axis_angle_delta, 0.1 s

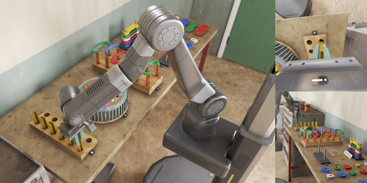R 412 390 92, 0 0 -100, -1 100 0, 13. Base. Camera -65 776 891, 37 -64 -67, -84 -54 5

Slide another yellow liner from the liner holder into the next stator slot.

position: 0.0 0.1 0.6; gripper: 1.0
base: 0.0 0.0 0.0
